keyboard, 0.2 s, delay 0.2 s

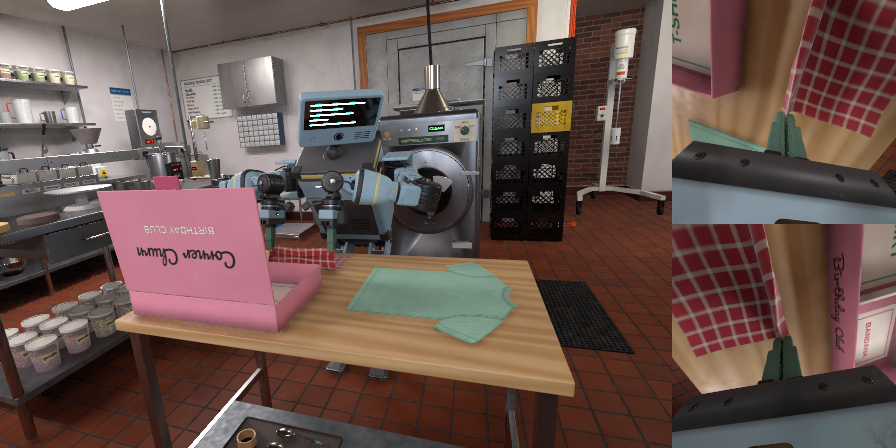R -248 355 1214, -8 97 -21, -32 -23 -92, 2. L -41 355 1136, -8 97 -21, 32 23 92, 2. Base. Camera 436, -2 24 97, 100 7 0

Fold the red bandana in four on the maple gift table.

R> d4 r2 w10 k2 j1 x2 L> d4 r3 w10 k1 x2
